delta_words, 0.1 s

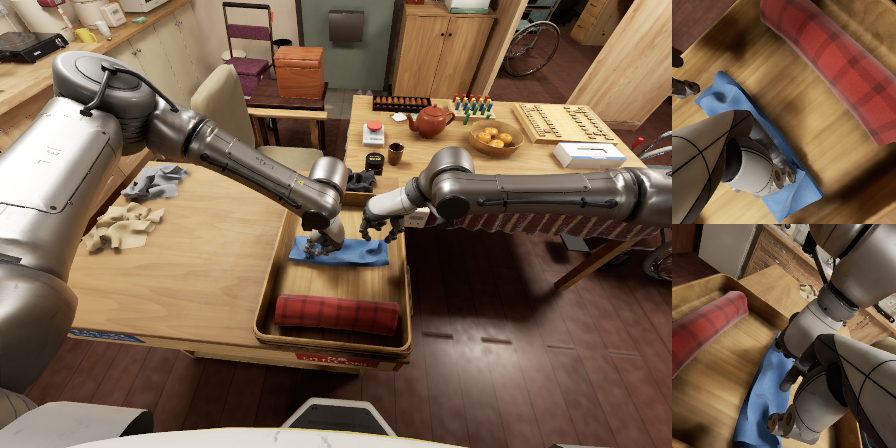R 102 535 392, 0 100 0, -99 0 14, 17, tips 15 27 135, 17 74 135, 7 47 80, -11 43 71. L -71 586 394, -65 76 10, -75 -66 11, 0, tips 19 -51 133, 17 -64 134, 7 -49 68, -11 -47 60. Base. Camera 638, 0 78 63, 100 0 0

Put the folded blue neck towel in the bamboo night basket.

R right 0 close 1t500499499i500499500m500500499r500500500 L right 4 down 6 tipnear 1 tipright 1t504467481i507532483m500500500r500501500 B500500500
